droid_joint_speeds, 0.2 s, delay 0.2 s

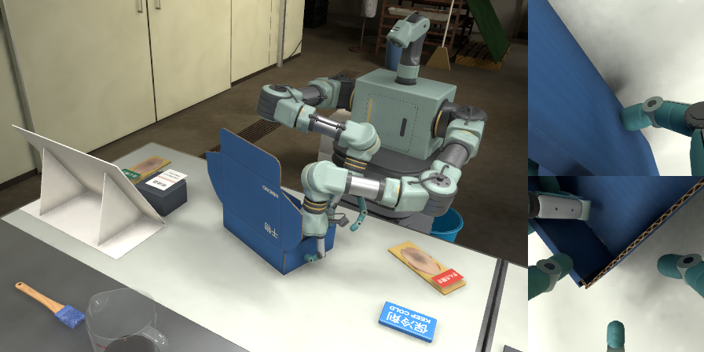R joints 99 8 -99 116 -143 105 75, 457 38 74, 43 2 -90, -90 -3 -43, 82, tips 0 -50 146, 42 24 146, -42 24 147. L joints 81 11 -79 75 -143 111 104, 593 21 19, 14 -3 -99, 21 98 0, 9, tips 0 12 131, 8 -10 128, -9 -10 128. Torso joints 261. Base. Camera 1427 499 803, -70 -52 -49, -61 79 4

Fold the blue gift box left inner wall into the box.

[-0.01, 0.01, -0.01, -0.01, 0.00, -0.01, -0.01, 0.52, 0.000, 0.005, 0.002, 0.000, 0.000, 0.000, 0.000, 0.000, 0.000, 0.00, -0.01, 0.00, -0.03, 0.01, -0.01, -0.02, 0.95, 0.000, 0.005, 0.005, 0.004, -0.006, 0.000, 0.000, 0.000, 0.000, -0.001, 0.000, 0.000, 0.00]
